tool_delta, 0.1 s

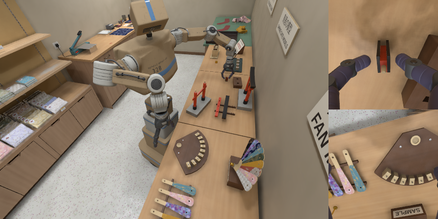R -62 634 468, 0 100 0, 61 0 79, 126, tips 0 -74 146, 0 74 147. L 516 844 1246, -1 99 -14, 100 0 -3, 31, tips 0 24 146, 0 -24 146. Base. Camera 885, -7 70 72, 100 10 0

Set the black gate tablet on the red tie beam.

R500500500 L499501509500500500493t500496500i500504500 B500500500
